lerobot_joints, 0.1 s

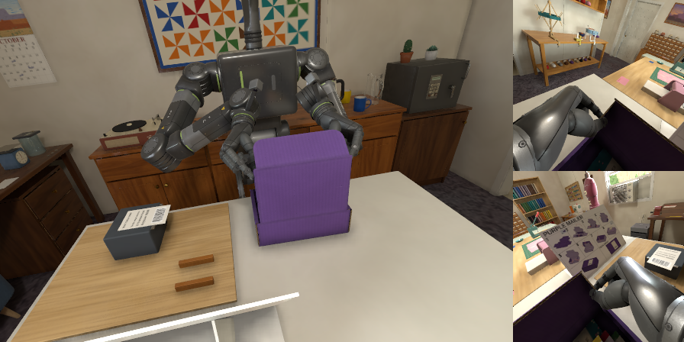R joints 55 27 -60 124 2 -111 134, 506 -107 187, 69 35 -63, 46 -89 2, 0, tips 19 39 124, 16 53 126, 6 45 62, -10 43 56, -22 42 51. L joints 34 13 -35 124 -14 -101 104, 515 105 187, 66 -41 -62, -54 -84 -2, 0, tips 19 -41 124, 16 -54 125, 6 -45 63, -10 -43 56, -22 -42 51. Torso joints 339. Base. Camera 976 -146 458, -87 9 -49, 16 98 -10
{"right_j1.pos": 54.9, "right_j2.pos": 27.4, "right_j3.pos": -60.0, "right_j4.pos": 124.1, "right_j5.pos": 1.7, "right_j6.pos": -110.5, "right_j7.pos": 134.3, "right_grip.pos": 0, "right_thumb_x.pos": 18.8, "right_thumb_y.pos": 39.3, "right_thumb_z.pos": 124.0, "right_index_x.pos": 16.4, "right_index_y.pos": 52.6, "right_index_z.pos": 125.9, "right_middle_x.pos": 6.4, "right_middle_y.pos": 45.0, "right_middle_z.pos": 62.5, "right_ring_x.pos": -10.4, "right_ring_y.pos": 42.7, "right_ring_z.pos": 56.0, "right_little_x.pos": -21.9, "right_little_y.pos": 41.5, "right_little_z.pos": 51.1, "left_j1.pos": 34.5, "left_j2.pos": 12.8, "left_j3.pos": -35.2, "left_j4.pos": 123.9, "left_j5.pos": -14.0, "left_j6.pos": -100.9, "left_j7.pos": 104.3, "left_grip.pos": 0, "left_thumb_x.pos": 19.2, "left_thumb_y.pos": -41.1, "left_thumb_z.pos": 123.9, "left_index_x.pos": 16.3, "left_index_y.pos": -54.1, "left_index_z.pos": 125.0, "left_middle_x.pos": 6.3, "left_middle_y.pos": -45.3, "left_middle_z.pos": 62.9, "left_ring_x.pos": -9.9, "left_ring_y.pos": -43.3, "left_ring_z.pos": 55.8, "left_little_x.pos": -21.7, "left_little_y.pos": -41.6, "left_little_z.pos": 50.8, "t1.pos": 338.8, "forward.pos": 0.0, "left.pos": 0.0, "turn_left.pos": 0.0}

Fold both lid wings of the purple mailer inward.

{"right_j1.pos": 50.7, "right_j2.pos": 29.1, "right_j3.pos": -65.8, "right_j4.pos": 128.7, "right_j5.pos": -8.3, "right_j6.pos": -107.9, "right_j7.pos": 138.3, "right_grip.pos": 0, "right_thumb_x.pos": 17.9, "right_thumb_y.pos": 67.3, "right_thumb_z.pos": 110.0, "right_index_x.pos": 22.7, "right_index_y.pos": 21.1, "right_index_z.pos": 108.7, "right_middle_x.pos": 6.4, "right_middle_y.pos": 44.7, "right_middle_z.pos": 63.1, "right_ring_x.pos": -10.6, "right_ring_y.pos": 43.1, "right_ring_z.pos": 55.8, "right_little_x.pos": -21.5, "right_little_y.pos": 41.5, "right_little_z.pos": 51.1, "left_j1.pos": 27.0, "left_j2.pos": 16.6, "left_j3.pos": -38.1, "left_j4.pos": 129.1, "left_j5.pos": -19.2, "left_j6.pos": -92.5, "left_j7.pos": 108.2, "left_grip.pos": 0, "left_thumb_x.pos": 18.2, "left_thumb_y.pos": -68.1, "left_thumb_z.pos": 110.0, "left_index_x.pos": 22.6, "left_index_y.pos": -25.1, "left_index_z.pos": 109.1, "left_middle_x.pos": 6.3, "left_middle_y.pos": -45.2, "left_middle_z.pos": 62.7, "left_ring_x.pos": -10.0, "left_ring_y.pos": -43.5, "left_ring_z.pos": 55.6, "left_little_x.pos": -21.4, "left_little_y.pos": -41.5, "left_little_z.pos": 50.8, "t1.pos": 338.7, "forward.pos": 0.0, "left.pos": 0.0, "turn_left.pos": 0.0}
